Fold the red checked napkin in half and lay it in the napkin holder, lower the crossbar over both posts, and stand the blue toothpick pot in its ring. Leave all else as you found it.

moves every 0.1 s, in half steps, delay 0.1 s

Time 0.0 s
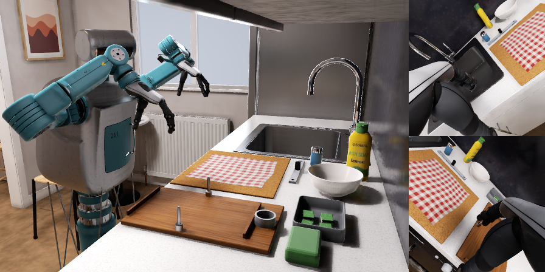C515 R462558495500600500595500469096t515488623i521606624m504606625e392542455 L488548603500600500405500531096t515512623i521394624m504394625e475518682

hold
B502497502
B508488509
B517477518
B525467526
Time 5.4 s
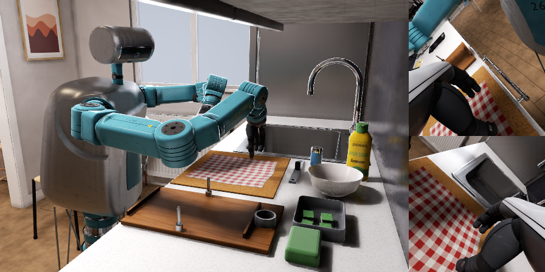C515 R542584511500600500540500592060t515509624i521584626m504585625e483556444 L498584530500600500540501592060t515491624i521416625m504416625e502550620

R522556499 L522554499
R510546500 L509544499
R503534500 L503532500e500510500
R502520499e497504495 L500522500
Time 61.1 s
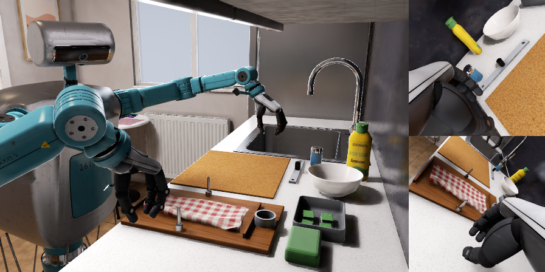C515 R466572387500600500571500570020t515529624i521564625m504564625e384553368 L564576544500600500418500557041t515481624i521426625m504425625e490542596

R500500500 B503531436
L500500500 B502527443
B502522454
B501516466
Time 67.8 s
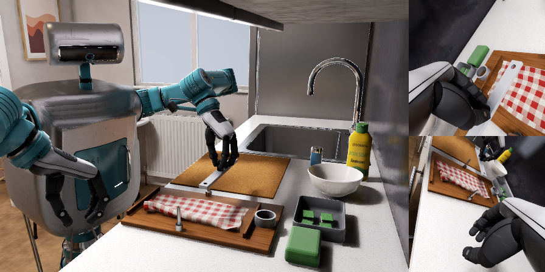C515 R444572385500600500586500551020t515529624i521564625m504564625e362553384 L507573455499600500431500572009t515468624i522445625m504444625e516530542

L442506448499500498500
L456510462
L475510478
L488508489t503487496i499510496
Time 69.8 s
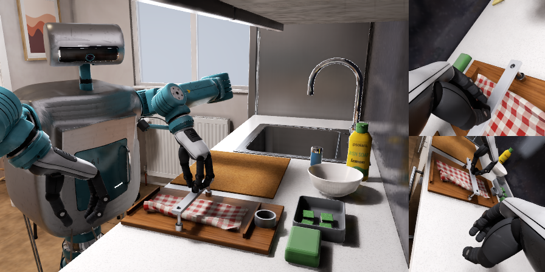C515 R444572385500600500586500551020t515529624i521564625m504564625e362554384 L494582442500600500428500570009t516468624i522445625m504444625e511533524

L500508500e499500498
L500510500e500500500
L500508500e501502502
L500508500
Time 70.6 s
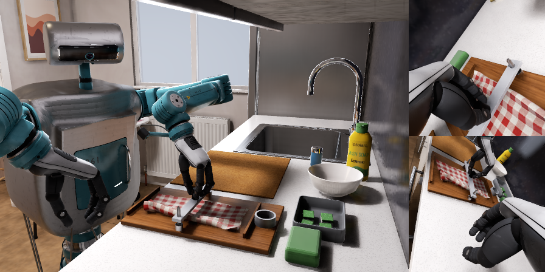C515 R444572385500600500586500551020t515529624i521564625m504564625e362553384 L494587442501600500428500570009t516468624i522445625m504444625e511535524

L500508500
L500508500
L498506501
L498504501
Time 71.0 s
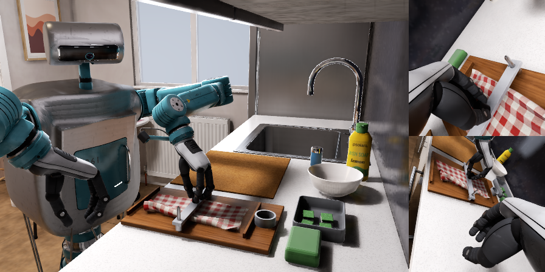C515 R444572385500600500586500551020t515529624i521564625m504564625e362553384 L494589442501600500428500570009t516468624i522445625m504444625e511536524

L500502500
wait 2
L500502500t501493498i499505498m500501499
Lt500499500i500499500m500500501
Lt500501500m500499500
Lt500501500i500498500m500498500
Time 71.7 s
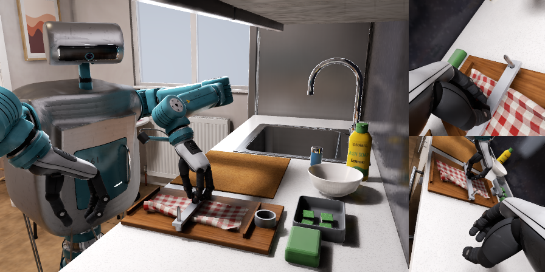C515 R444572385500600500586500551020t515529624i521564625m504564625e362553384 L493589442501600500428500570012t515470624i522443625m504443625e511536524

Lt500502500i500498500m500497500
L500502500t500503500i500497500m500497500
Lt500509500i500488500m500489500
Lt500512500i500484500m500485500
Lt500509500i499487500
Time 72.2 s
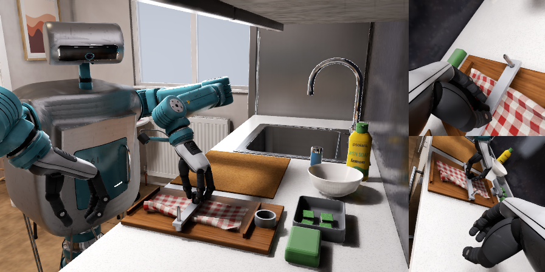C515 R444572385500600500586500551020t515529624i521564625m504564625e362553384 L493589442501600500428500570020t515474624i522439625m504439625e511536523

Lt500503500i499493500
hold
Lm500499500
hold
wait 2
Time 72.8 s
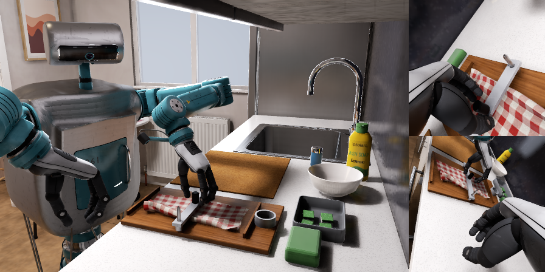C515 R444572385500600500586500551020t515529624i521564625m504564625e362553384 L493589442501600500428500570040t515481624i521426625m504426625e511536523

hold
L500496500
L500490500
L500478500
L500466500
L500452500
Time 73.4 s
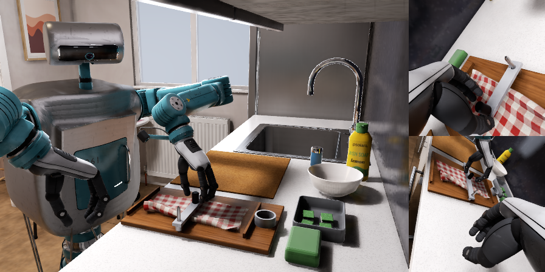C515 R444572385500600500586500551020t515529624i521564625m504564625e362553384 L493586442501600500428500570040t515481624i521426625m504426625e511534524

L500444500
L500444500e492468503
L500458500e495472506
L500472500
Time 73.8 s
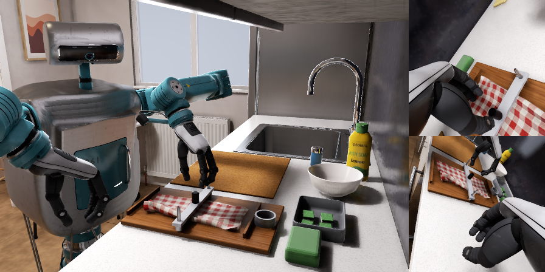C515 R444572385500600500586500551020t515529624i521564625m504564625e362553384 L493577442501600500428500570040t515481624i521426625m504426625e510530524

hold
hold
hold
L511502509t500505500i500494500m500495500
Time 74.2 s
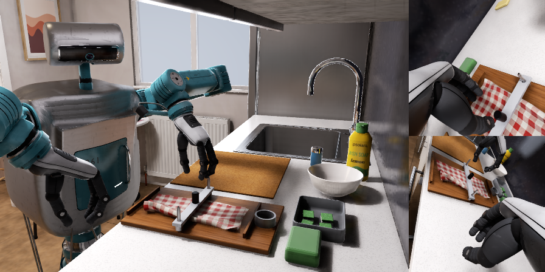C515 R444572385500600500586500551020t515529624i521564625m504564625e362553384 L493573442501600500428500570040t515481624i521426625m504426625e509527525

L522500521t500511500i500489500m500489500
L542500539t500514500i500486500m500486500
L560500553
L577500568
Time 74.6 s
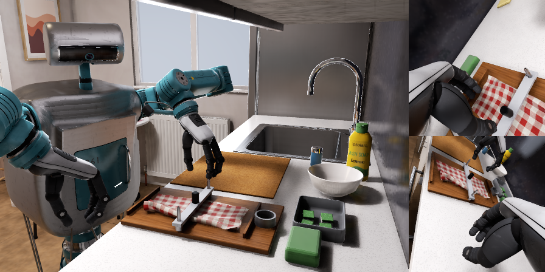C515 R444572385500600500586500551020t515529624i521564625m504564625e362553384 L498573446501600500428500570059t515490624i521416626m504416626e512528530

L586500577e526510599
L589500582
L590498583
L590498583500498500500
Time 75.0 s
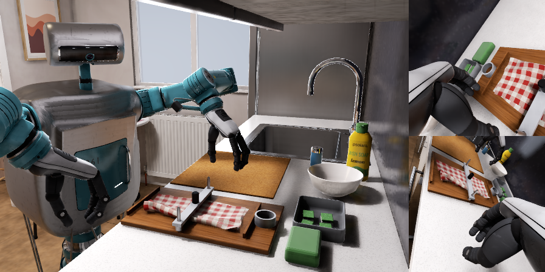C515 R444572385500600500586500551020t515529624i521564625m504564625e362553384 L515573461501600500428500570069t515495624i521411626m504411625e517531549

L590500583
L591502580e494518585
L592500582e490516576
L590500583500500500500e487512568
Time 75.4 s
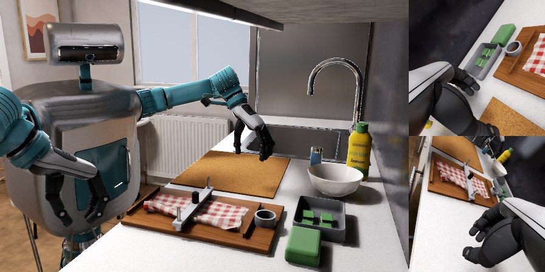C515 R444572385500600500586500551020t515529624i521564625m504564625e362553384 L534573478500600500428500569069t515495624i521411626m504411625e517536568

L589504582
L591504580
L592506582
L590506583
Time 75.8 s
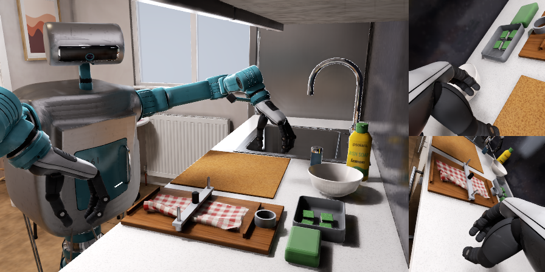C515 R444572385500600500586500551020t515529624i521564625m504564625e362553384 L556574498500600500428500569069t515495624i521411626m504411625e514540583

L590506583
L589506582e496506512
L589506582e500498503
L592506582
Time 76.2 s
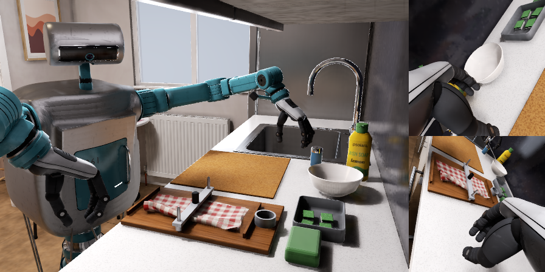C515 R444572385500600500586500551020t515529624i521564625m504564625e362553384 L572575513500600500428500569069t515495624i521411626m504411625e513542586

L589508582500498500500
L581508573
L568504562
L548502544
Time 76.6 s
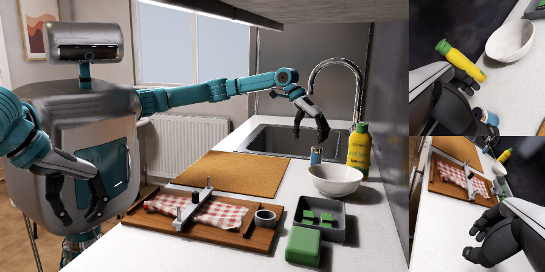C515 R444572385500600500586500551020t515529624i521564625m504564625e362553384 L591576529499600499428500569069t515495624i521411626m504411625e515542583

L532502529
L516502513
hold
hold
